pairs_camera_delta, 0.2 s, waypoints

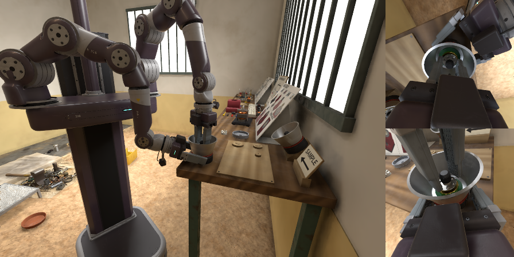R 32 101 681, 94 29 19, 10 31 -95, 94. L 37 53 665, -1 95 32, -66 -24 71, 34. Base. Camera 332, 0 -95 -31

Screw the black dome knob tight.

R: position x=-68 y=-22 z=-14 rotation rx=+0.1 ry=-0.7 rz=-0.1 | L: position x=-14 y=-59 z=-31 rotation rx=+0.0 ry=+0.2 rz=+0.0 | base forward=+0 left=+0 turn_left=+0.0
